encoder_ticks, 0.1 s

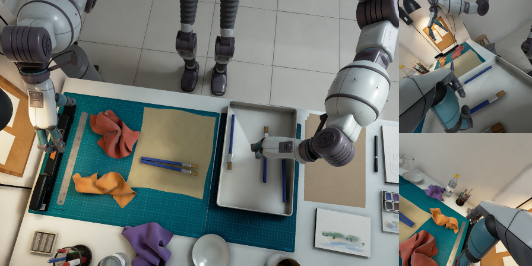R joints 37 27 -3 109 25 -91 10, 707 -339 226, 0 0 -100, 100 0 0, 119, tips 21 -14 152, 30 130 154, 6 130 155. L joints 51 46 -42 81 92 -74 -73, 670 285 66, 0 -3 -100, -5 100 -3, 12, tips 24 -35 133, 26 -79 135, 9 -55 92. Torso joints 530. Base. Camera 924 79 1038, -29 -3 -96, -14 99 1
2467,2353,2019,3289,2331,1017,2167,119,21,-14,152,30,130,154,6,130,155,2630,2567,1570,2970,3098,1210,1221,12,24,-35,133,26,-79,135,9,-55,92,530,0,0,2048

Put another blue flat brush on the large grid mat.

2467,2353,2019,3288,2331,1017,2167,119,21,-14,152,30,130,154,6,130,155,2631,2566,1565,2970,3086,1214,1230,12,24,-34,133,26,-78,135,9,-55,93,530,0,0,2048
